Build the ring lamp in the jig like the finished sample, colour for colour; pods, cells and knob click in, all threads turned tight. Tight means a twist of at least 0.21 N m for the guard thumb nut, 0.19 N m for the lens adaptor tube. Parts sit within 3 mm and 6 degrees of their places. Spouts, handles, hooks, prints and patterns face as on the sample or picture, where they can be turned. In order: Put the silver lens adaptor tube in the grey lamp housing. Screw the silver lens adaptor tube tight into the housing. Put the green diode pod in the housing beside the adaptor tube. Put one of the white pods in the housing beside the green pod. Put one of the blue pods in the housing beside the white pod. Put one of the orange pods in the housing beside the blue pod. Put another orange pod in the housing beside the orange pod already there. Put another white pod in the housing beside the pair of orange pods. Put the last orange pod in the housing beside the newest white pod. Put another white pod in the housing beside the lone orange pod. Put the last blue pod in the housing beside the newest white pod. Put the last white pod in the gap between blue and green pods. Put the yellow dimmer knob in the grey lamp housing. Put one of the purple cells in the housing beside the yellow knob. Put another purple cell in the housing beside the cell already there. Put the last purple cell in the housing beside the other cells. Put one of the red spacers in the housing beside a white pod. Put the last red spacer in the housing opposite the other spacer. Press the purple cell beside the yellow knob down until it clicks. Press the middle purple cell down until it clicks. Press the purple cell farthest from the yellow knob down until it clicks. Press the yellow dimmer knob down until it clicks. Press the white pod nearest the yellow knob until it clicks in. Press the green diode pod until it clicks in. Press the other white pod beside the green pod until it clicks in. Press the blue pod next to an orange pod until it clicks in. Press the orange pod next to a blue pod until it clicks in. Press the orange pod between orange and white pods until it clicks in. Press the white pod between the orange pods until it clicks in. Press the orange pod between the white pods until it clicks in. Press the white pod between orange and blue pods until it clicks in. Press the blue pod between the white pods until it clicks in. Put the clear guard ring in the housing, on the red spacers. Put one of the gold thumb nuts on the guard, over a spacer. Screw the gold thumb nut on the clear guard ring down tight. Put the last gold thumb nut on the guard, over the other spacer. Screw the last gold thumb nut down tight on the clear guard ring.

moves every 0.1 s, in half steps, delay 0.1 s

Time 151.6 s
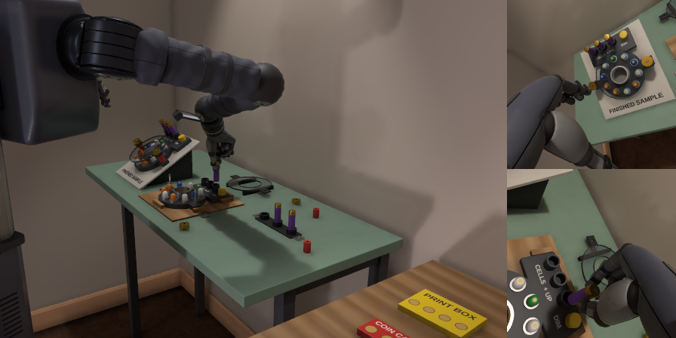C517 R467607609500600500528500596005t515533624i516560625m507545563r490542556l478542551e500534519 L366565634500600500434500425096t515512623i521394624m504394625r487393622l472396602e272523593

hold
R501500499
hold
R500502500
R501508499
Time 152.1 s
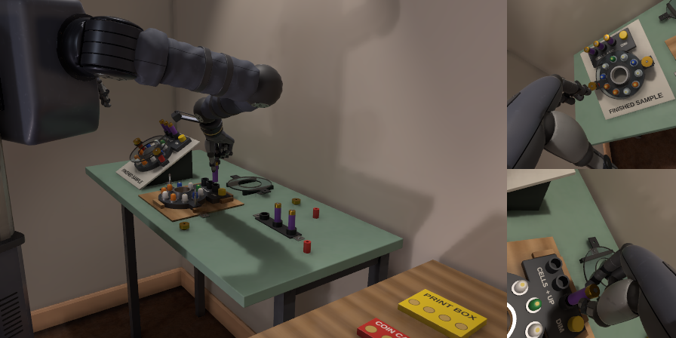C517 R467608609500600500528500596005t515533624i516560625m507545563r490542556l478542551e500535520 L366565634500600500434500425096t515512623i521394624m504394625r487393622l472396602e272523593

R503510497501500499500
R501508499
R500508500
R500508500
R500510500
